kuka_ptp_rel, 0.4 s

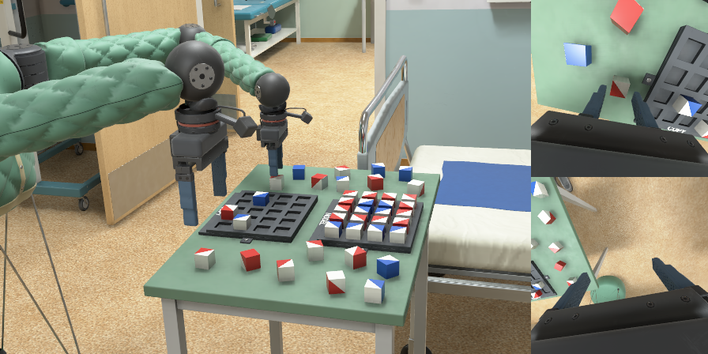R joints 100 52 -89 90 -84 99 -142, 847 -372 270, 0 0 -100, 0 -100 0, 110. L joints 89 62 -96 110 87 -84 51, 727 365 57, 0 0 -100, 7 -100 0, 46. Torso joints 543. Camera 1276 -1334 695, -30 89 -35, 95 30 -5

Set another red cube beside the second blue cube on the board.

L: PTP_REL {A1 -1.62, A2 -0.14, A3 -0.32, A4 -0.26, A5 -1.28, A6 1.41, A7 0.04}
